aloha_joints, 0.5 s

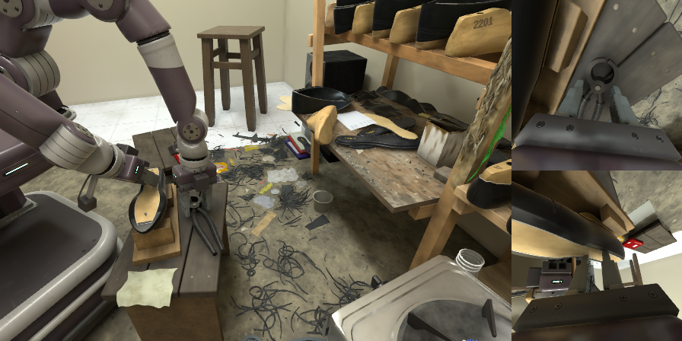R joints -49 17 67 61 79 31 -121, 287 250 395, -12 64 -76, -98 -19 -1, 21. L joints 23 32 44 89 13 21 -62, 371 304 299, -5 -11 -99, 45 89 -12, 47. Torso joints 210. Camera 791 -95 785, -42 71 -56, 87 50 -3
[0.408, 0.562, 0.761, 1.554, 0.221, 0.364, -1.084, 0.49, -0.862, 0.292, 1.174, 1.071, 1.386, 0.542, -2.118, 0.22, 0.210]

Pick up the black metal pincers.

[0.352, 0.540, 0.793, 1.619, -0.039, 0.184, -0.860, 0.49, -0.867, 0.317, 1.178, 1.055, 1.391, 0.528, -2.122, 0.22, 0.209]
